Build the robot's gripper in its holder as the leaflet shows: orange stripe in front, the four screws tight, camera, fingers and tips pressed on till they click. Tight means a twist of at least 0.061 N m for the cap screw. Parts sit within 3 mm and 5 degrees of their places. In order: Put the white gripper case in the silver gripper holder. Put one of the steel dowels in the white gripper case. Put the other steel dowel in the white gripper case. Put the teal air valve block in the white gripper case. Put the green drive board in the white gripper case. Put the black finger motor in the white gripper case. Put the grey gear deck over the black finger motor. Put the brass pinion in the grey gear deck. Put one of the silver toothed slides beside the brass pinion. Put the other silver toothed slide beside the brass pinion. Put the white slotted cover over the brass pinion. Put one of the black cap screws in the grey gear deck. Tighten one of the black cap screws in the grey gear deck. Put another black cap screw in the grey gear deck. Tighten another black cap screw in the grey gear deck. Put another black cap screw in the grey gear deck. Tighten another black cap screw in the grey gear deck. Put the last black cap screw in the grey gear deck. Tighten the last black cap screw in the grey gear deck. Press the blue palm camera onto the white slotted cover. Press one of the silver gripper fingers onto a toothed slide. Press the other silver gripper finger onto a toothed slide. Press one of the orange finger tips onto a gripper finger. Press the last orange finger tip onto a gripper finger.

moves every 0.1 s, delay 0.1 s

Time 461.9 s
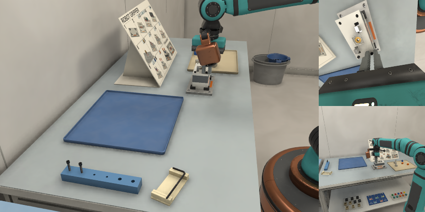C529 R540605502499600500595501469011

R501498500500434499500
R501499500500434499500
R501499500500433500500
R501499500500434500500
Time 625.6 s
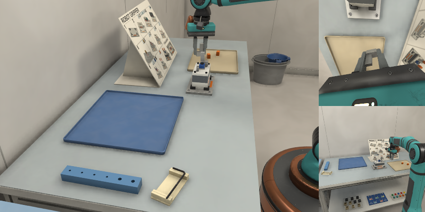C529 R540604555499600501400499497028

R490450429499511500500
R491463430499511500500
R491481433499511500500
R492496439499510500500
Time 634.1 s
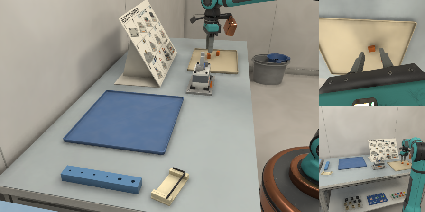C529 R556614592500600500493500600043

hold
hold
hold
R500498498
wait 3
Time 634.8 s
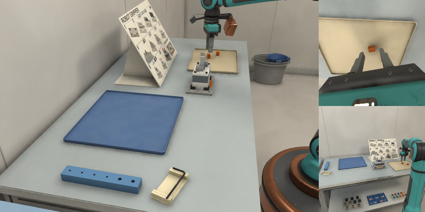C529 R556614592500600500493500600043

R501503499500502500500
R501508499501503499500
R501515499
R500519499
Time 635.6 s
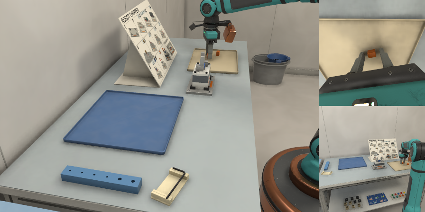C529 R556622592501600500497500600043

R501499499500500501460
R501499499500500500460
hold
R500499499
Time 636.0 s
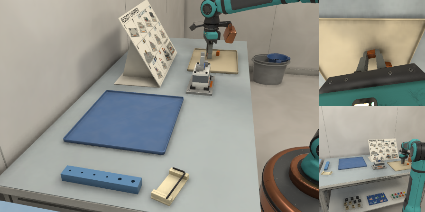C529 R556623592500600500497500600021

hold
hold
R499493493500496500500
R497486484500492500500
R492472469500484500500
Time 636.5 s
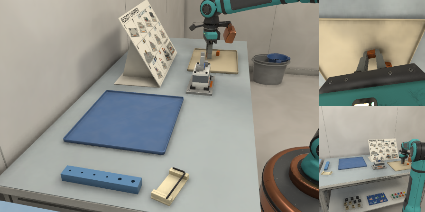C529 R555622592501600500496500600021

R488460455500477500500
R483447440500468500500
R481439429500463500500
R479435423499459500500
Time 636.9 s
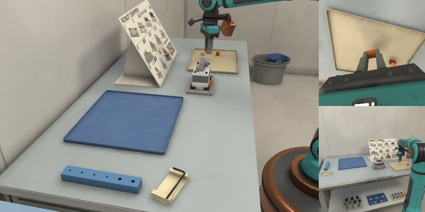C529 R552610578501600501471499596021

R479435421499458500500
R478442422499458500500
R479452422499459500500
R480468426498461500500
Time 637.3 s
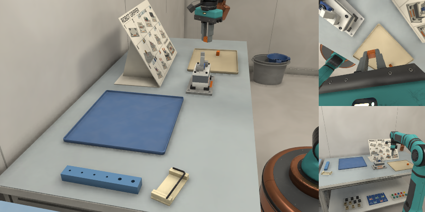C529 R546589551501600502428499570021

R482483432498464500500
R485499447498471500500
R489509461499479500500
R494514478499488500500
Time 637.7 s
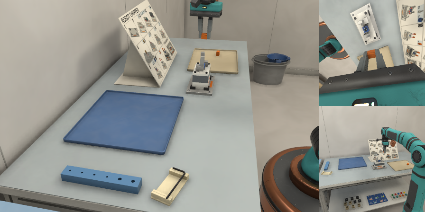C529 R540581527501600501405500532021

R498514490
hold
R501503500
R501500500500500501500
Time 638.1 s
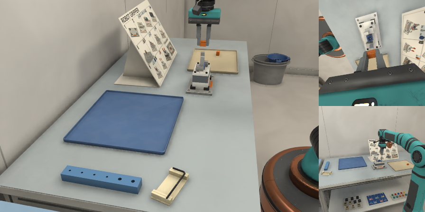C529 R538585521501600500403501522021

hold
hold
hold
hold
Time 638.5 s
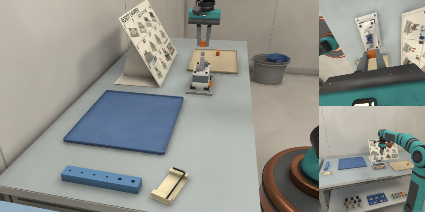C529 R538586521500600500402500522021

hold
hold
R502499501
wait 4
R501501500500500499500
R501503500499500499500
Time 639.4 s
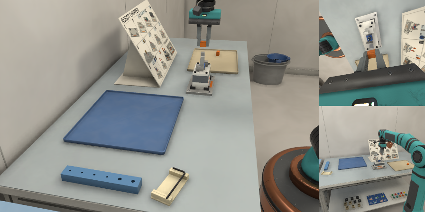C529 R538586521500600500403500522021

R501506500499500498500
R501506500498500498500
R501506499
R501505500498500499500
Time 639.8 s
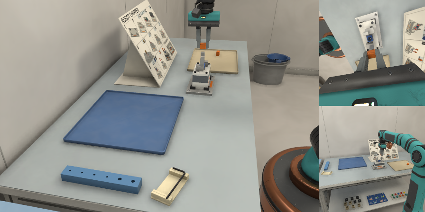C529 R538588521502600499403503522021

R501505500
R501505500
R502506500
R502506500
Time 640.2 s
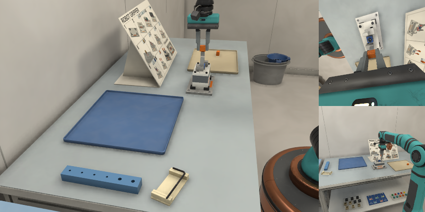C529 R538590521503600498403504522021

R502506500
R501506500
R501506500
R501507500
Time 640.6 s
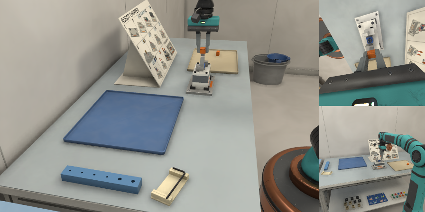C529 R538592521503600498403503522021

R502507499
R502507499
R502506499
R501508500
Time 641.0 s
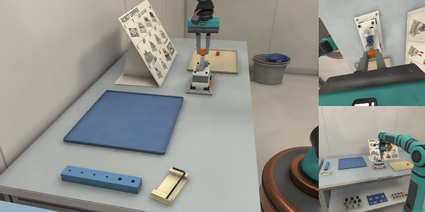C529 R539594521503600498403503522021

R501509500
R501511500500500499500
R502511499
R502512499
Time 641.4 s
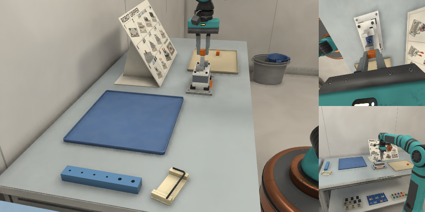C529 R538594521503600498403503522021

hold
hold
hold
R503503499501500501500
R503499499501500503500
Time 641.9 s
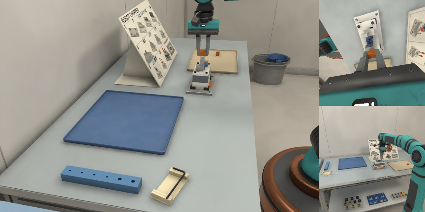C529 R539595521503600498403503522021

R504497499
R503496499501500502500
hold
hold
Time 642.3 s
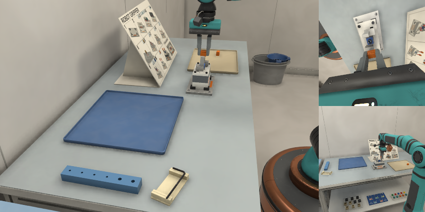C529 R539595521500600499403500522021

hold
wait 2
R504498499501500505500
R505499498502500509500
R506499498502500509500
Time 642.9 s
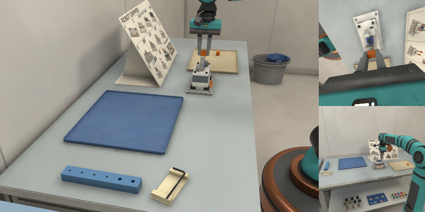C529 R539595521497600500403497522021

hold
hold
R501500500500500500514
hold
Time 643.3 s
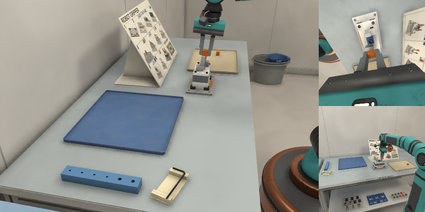C529 R540594521491600501403491522021

hold
hold
R500498500
R501493500
R501486500
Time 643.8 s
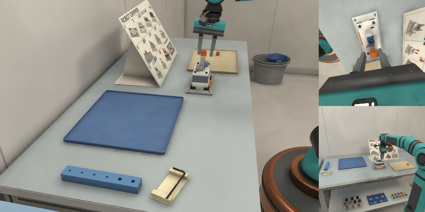C529 R540595521491600501403490522035

R503477502500498500500
R504472507500495500500
R509476520500489499500
R513484533500482499509
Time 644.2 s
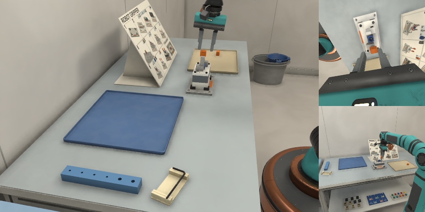C529 R541588521491600501402491520035

R520493550500474498500
R525497561500468498500
R528499569501464497500
R529500571501462498500
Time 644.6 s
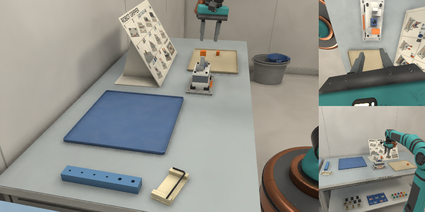C529 R546585537493600498401492492044

R529505573502461497500
R530512573502461498500
R529524574503461498500
R530534573503461498500
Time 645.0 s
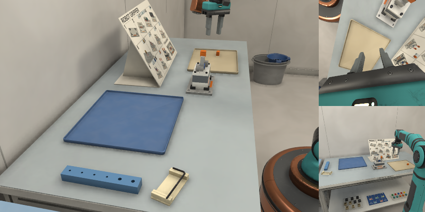C529 R555586562496600497415495448044

R529544572503462498500
R528549569503464498500
R524548560503469499500
R519542548503475499500
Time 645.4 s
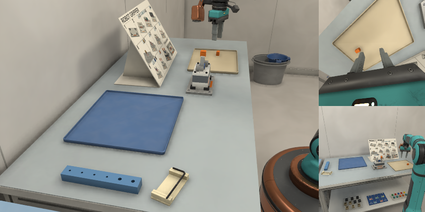C529 R563600588499600498447498415044

R513531531502483499500
R507520517501490499500
R503510506
hold
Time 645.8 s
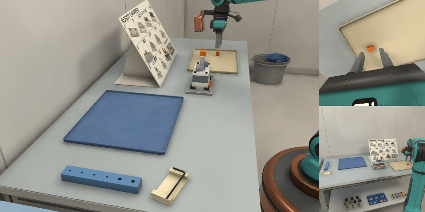C529 R568613602500600499469500405044

R501500499501500500500
hold
hold
hold
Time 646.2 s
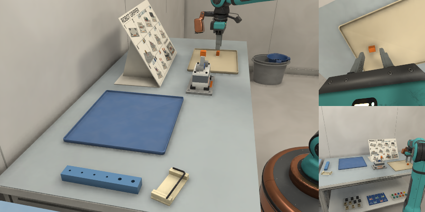C529 R568614602500600500470500405044

hold
hold
R500498498
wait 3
R500503500500502501500
R500508500500503501500
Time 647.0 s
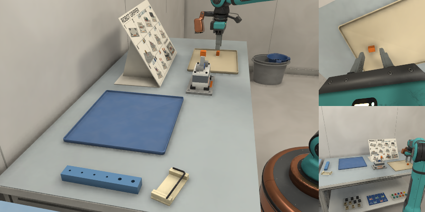C529 R568614602500600500470500405044

R501516500500503501500
R501520500500502500500
R501519500
R500514500
